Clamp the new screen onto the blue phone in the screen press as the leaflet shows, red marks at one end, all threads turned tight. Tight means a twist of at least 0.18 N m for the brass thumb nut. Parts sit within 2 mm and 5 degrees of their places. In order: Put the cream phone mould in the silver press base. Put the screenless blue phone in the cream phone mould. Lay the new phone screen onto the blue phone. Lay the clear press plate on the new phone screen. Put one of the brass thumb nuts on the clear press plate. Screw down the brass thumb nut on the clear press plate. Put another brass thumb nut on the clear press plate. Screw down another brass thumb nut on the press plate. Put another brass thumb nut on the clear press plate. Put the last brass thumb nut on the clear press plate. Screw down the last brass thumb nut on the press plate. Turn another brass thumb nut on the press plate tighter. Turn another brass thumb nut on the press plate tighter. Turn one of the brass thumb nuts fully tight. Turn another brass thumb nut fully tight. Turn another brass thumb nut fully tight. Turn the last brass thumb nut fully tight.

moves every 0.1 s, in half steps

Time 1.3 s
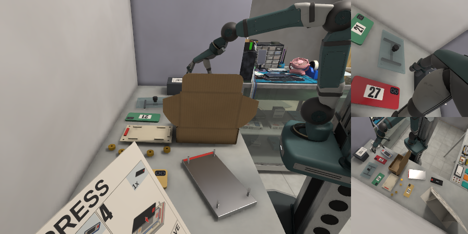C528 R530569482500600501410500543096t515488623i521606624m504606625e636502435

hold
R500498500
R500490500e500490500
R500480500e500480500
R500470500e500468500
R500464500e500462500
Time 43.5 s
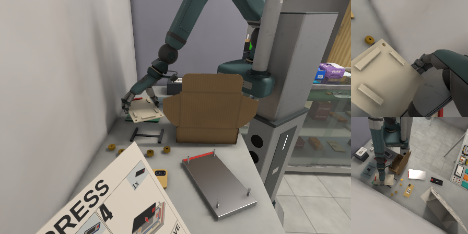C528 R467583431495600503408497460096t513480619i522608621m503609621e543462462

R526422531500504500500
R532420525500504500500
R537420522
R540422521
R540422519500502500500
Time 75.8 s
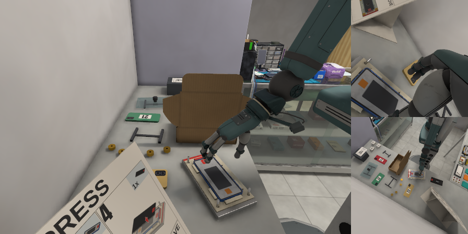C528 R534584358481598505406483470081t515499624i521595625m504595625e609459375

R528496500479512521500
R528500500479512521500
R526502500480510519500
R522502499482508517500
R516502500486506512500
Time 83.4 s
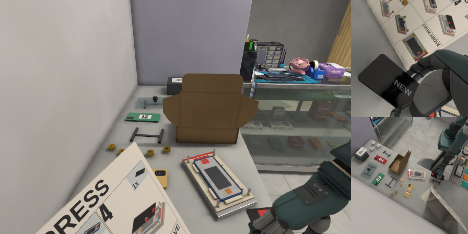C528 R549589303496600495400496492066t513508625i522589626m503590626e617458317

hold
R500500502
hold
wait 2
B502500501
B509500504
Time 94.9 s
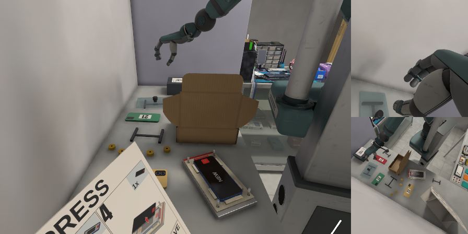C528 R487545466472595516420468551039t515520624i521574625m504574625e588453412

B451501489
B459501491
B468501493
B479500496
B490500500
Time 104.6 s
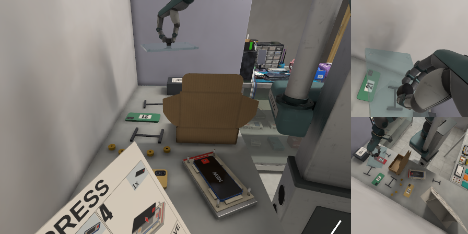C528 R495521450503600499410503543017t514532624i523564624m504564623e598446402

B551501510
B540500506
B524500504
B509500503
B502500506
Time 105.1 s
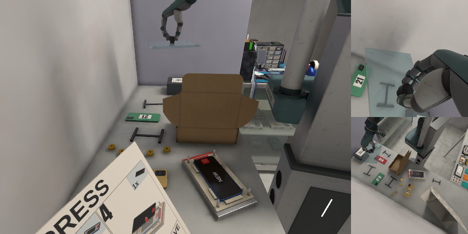C528 R497521462503600499409503541017t514532624i523564624m504564623e602446419

B503500511
B508500518
B511500525
B514500532
B516501539
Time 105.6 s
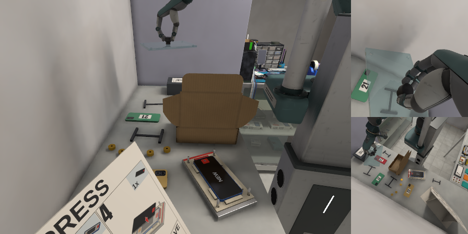C528 R493521455503600499406503533017t514532624i523564624m504564623e601446421

R501498497 B519501546
B522501551
B525501556
R500498500 B526502562
B528502567
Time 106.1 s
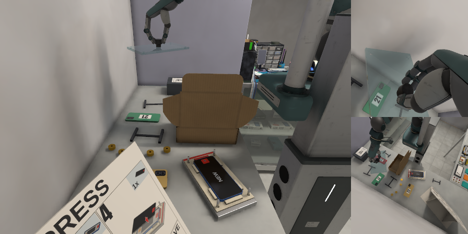C528 R484521438503600500401503513017t514532624i523564624m504564623e598446426

B530502570
B532502573
R500498500 B533502578
B535503582
B536503585
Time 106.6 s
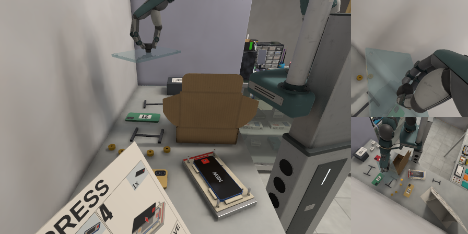C528 R479521412503600501401503485017t514532624i523564624m504564623e591446433

B537503585
B537503585
B537503587
B537503588
B537503587
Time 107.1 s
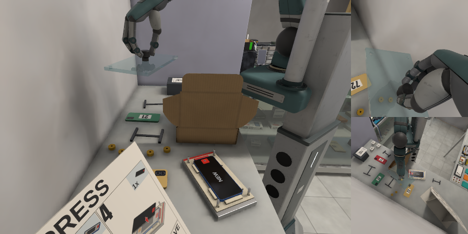C528 R481521387503600501410503457017t514532624i523564624m504564623e582446438

B537503587
B536503585
B536503583
B535503580
B533503578
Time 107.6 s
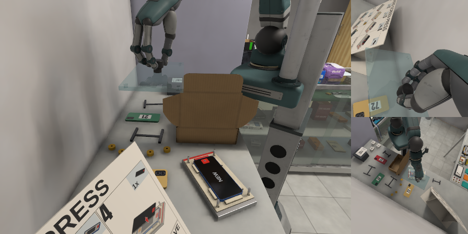C528 R492521358502600502429503430017t514532624i523564624m504564623e571446440

B531503574
B530503569
B528503564
B526502559
R501498501 B524502553
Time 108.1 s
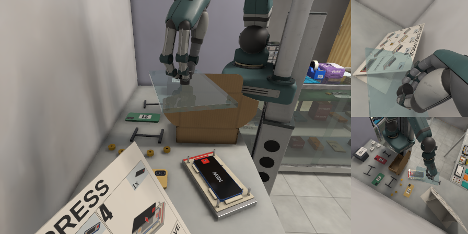C528 R506521341501600503448503415017t514532624i523564624m504564623e563446439

B521502548
R498498501 B518502544
B516502537
B513501531
B510501525
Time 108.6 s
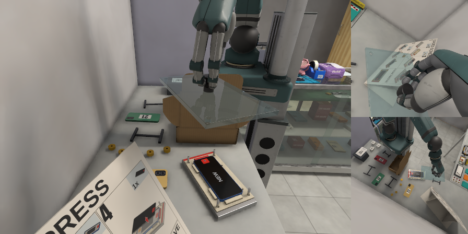C528 R515521333501600503460503408017t514532624i523564624m504564623e557446438

R501498502 B507501519
B505501513
R499498503
hold
hold
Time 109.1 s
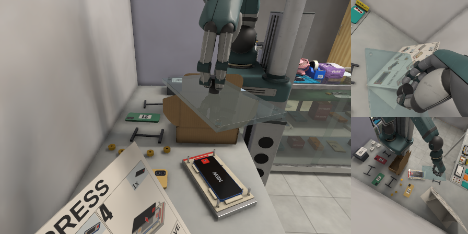C528 R517521332501600503463503407017t514532624i523564624m504564623e556446438

hold
hold
hold
R500498500
hold
hold
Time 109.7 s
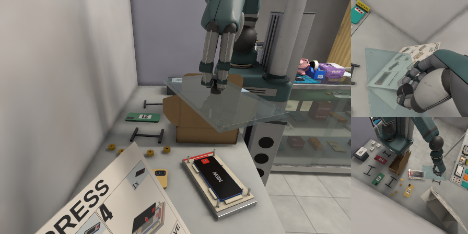C528 R518521331501600503463503407017t514532624i523564624m504564623e556446437

R503498505 B500500500
R512498526
R523498551
R536496578499502498500
R544500594
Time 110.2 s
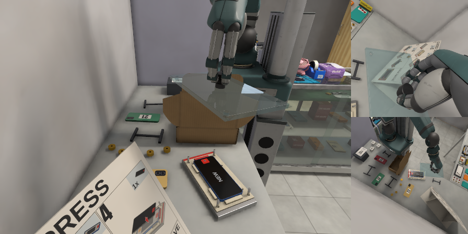C528 R522522341501600503463503407017t514532624i523564624m504564623e560442446

R546510598
R541528592502500499500
R526560561
R513592527
R503610505502502499500
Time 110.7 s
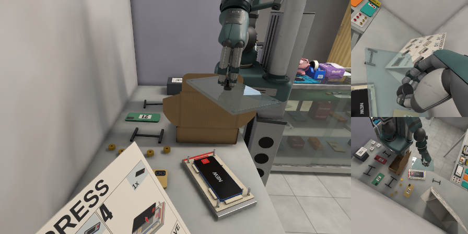C528 R530533359502600502462503407017t514532624i523564624m504564623e565439459

R500612500
R498608501
R499608503500500500500
R500610500
R500608500
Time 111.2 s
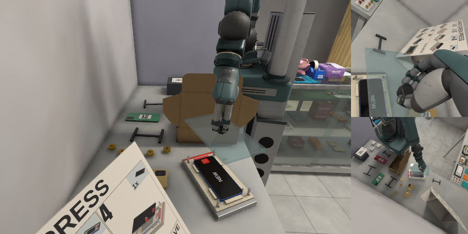C528 R530563359503600503462504408017t514532624i523564624m504564623e558444441

R501598502
R501584502
R501562502
R500540500
R498518501
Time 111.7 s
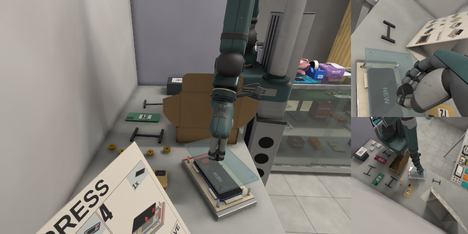C528 R530583359503600503462504408017t514532624i523564624m504564623e552452426

hold
hold
R501498502
R501500502
R500512500
R500524500
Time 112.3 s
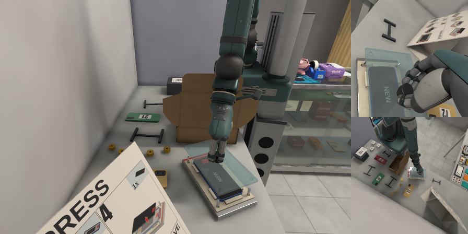C528 R530584359503600503462503408017t514532624i523564624m504564623e552454424

R501526502
R501520502
R501510502
R500502500
hold
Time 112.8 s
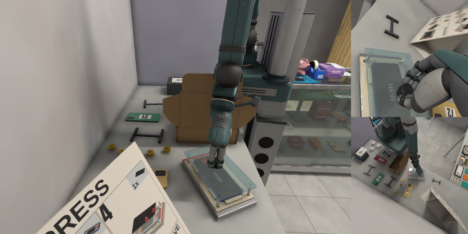C528 R531589359503600503462504408017t514532624i523564624m504564623e550456421

hold
hold
R501502502497502499500
R503508501
R503510501
R502510499
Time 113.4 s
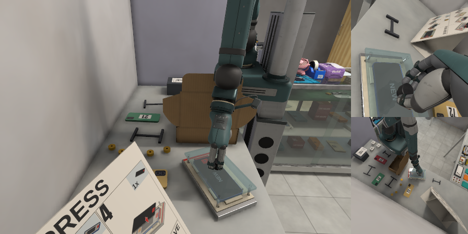C528 R531591359503600502461503408017t514532624i523564624m504564623e550457420

R500510500
R501512502
R501512502
R501510502
R500510500
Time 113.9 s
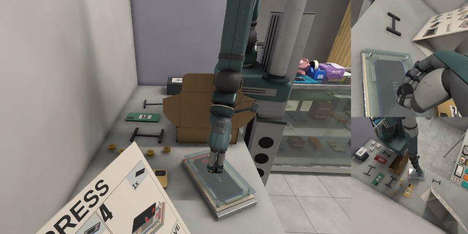C528 R531594359503600502461503408017t514532624i523564624m503564623e549459417

R500508500
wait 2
Rt502510497i499495498m500495498
R501498502t501503499i500498499m500498499
R501480502t500499500i500501500m500501500
R501460502t500497500i500503500m500503500
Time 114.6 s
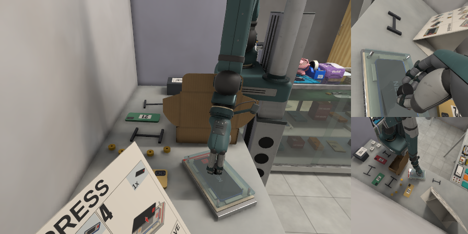C528 R531594359503600502461503408019t514531624i523565624m503565623e549459417

R500444500t500494500i500505500m500505500
R501446502t500489500i499508501m500508501
R500466500t501491500i499505501m501505502
Ri499503501m501503502
Rm501501501
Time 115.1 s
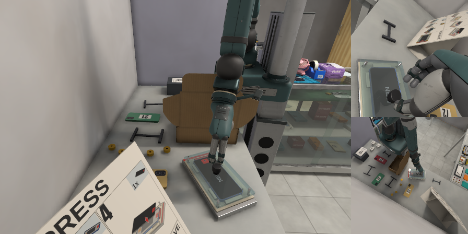C528 R531584359503600502461503408037t515521624i522573625m504573625e552453425

Ri499501500m500501500
hold
Rt500496501i499505501m500496498
Rt500487502i498516502m500483488
Rt500476501i496523501m501471468
Rt500473498i495524498m502476458
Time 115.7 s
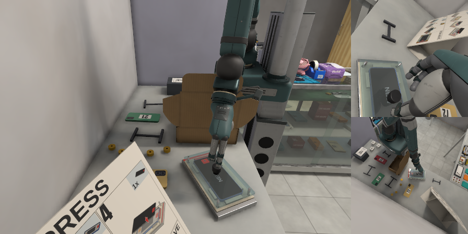C528 R531584359503600502461503408046t515512626i520584627m504562618e552453425

Rt500480497i496517497m502488464
Ri498509497m501498480
hold
Rm500500497
hold
hold
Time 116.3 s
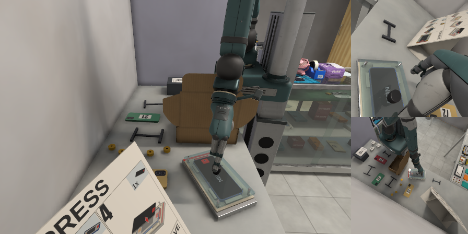C528 R531584359503600502461503408070t515488623i515602625m506544574e552453425

hold
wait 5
R500472500t500513501i500492500
R500442500t500517501i500488500
R501414502t500515501
R501398502t500512500i500489500
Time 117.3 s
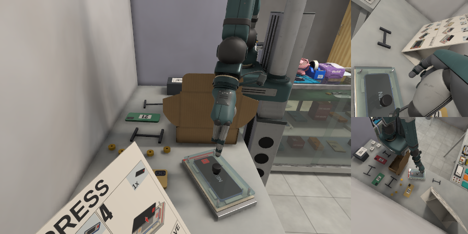C528 R531571359503600501461502408048t515504624i516590625m506544574e555448433

R500390500t500514500i500487500
R496392497t500513500i500487500
R477404495498504501500t500511500i500489500
R450422491495510503500t500508499i500491499m500500499
R421454488491516505500t500501500i499497500m500500501
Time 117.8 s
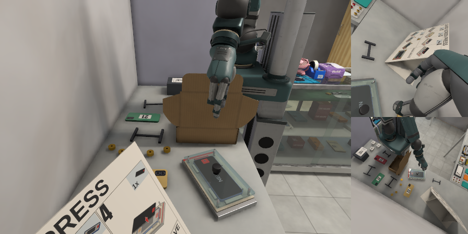C528 R526548358502600499458500409024t515519624i516574625m506544574e561441450

R401480490489518506500t500501500i499499500m500500501
R391494493488520507500t501511498i501487498m500500499
R387498498487520509500t500501500i500499500m500500499
R387502506487520509500m499500500
R386502512490520510500m500500501
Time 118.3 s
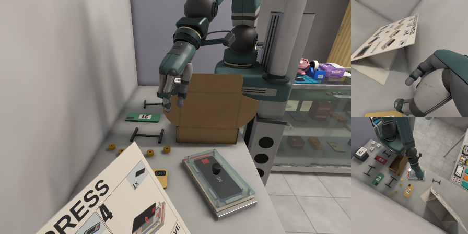C528 R499545356495599489443488418018t515523624i515570625m506543574e554443446

R386502516490520510500
R388502520490520510500
R389500526490520510500i500501500
R391500530491518512500
R403502530492516511500
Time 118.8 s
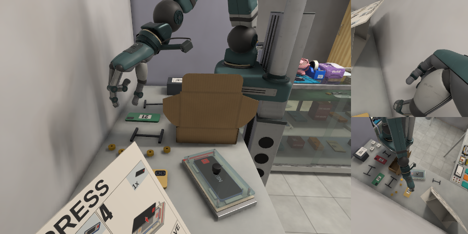C528 R471545360485597482432476431022t515521624i515573625m506544574e544447443

R419502530493514508500
R439500526495512507500
R458500518496508505500
R478500510
R491500505
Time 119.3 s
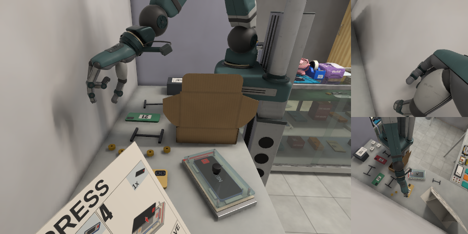C528 R456545365478596480427470438022t515521624i515573625m506544574e538449442

hold
R499500503
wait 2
B499500499
B497500494
B494500487
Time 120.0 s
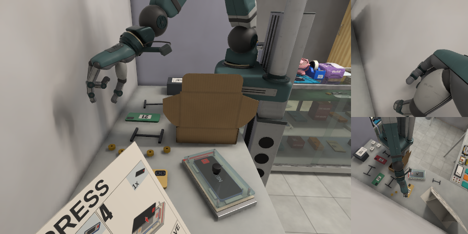C528 R456545366478596480427470438022t515521624i515573625m506544574e539449442

B491500479
B488500473
B484500466
R499500503 B481501460
B478501453
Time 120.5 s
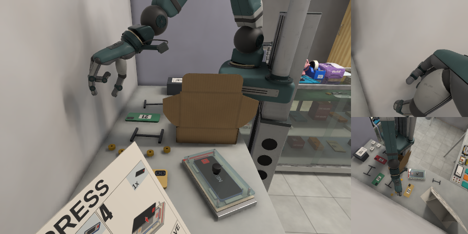C528 R453545378476596483421470447022t515521624i515573625m506544574e543449445

R500500503500500500500 B476501448
B473501443
B471502437
B469502432
B467502429
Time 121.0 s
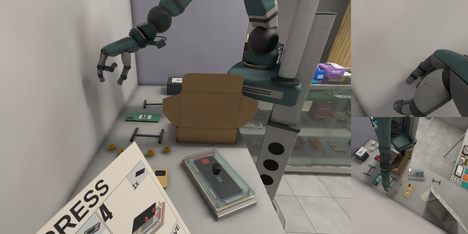C528 R450545404473596488411470465022t515521624i515573625m506544574e553449450

B465502425
R500498500 B463503421
B462503417
B461503416
B461503415
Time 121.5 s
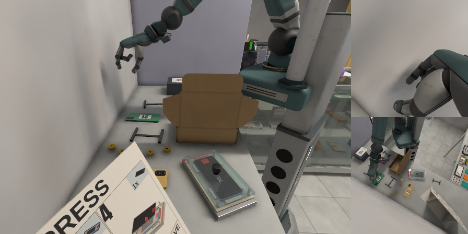C528 R456545438471596497405470492022t515521624i515573625m506544574e568449453

B460504413
R501500503 B460504413
B459504414
B460504415
B460504415
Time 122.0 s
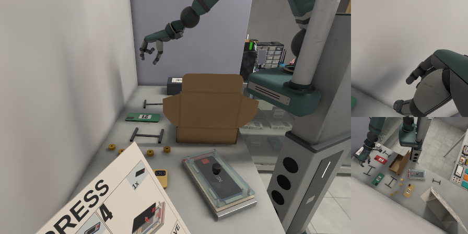C528 R474545472471596506407470523022t515521624i515573625m506544574e584449450

B461504417
R500500500 B462503420
B464503423
B465503426
B467503428
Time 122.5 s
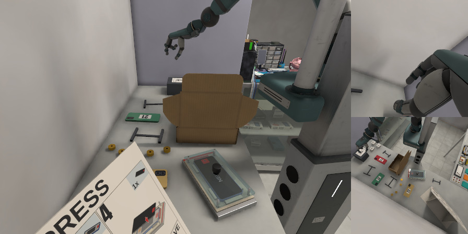C528 R499545497474596514418470549022t515521624i515573625m506544574e598449444

B469503434
R500500500 B472503439
B474502445
B476502451
R500500500 B479502456
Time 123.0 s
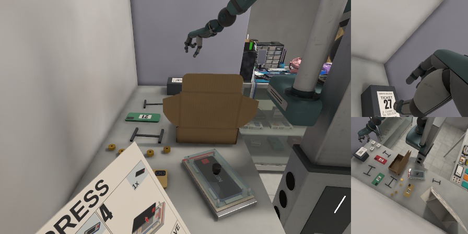C528 R520545509478596519430470565022t515521624i515573625m506544574e607449436

B482502462
B485502468
B488501475
R499500498 B491501481
B494501487
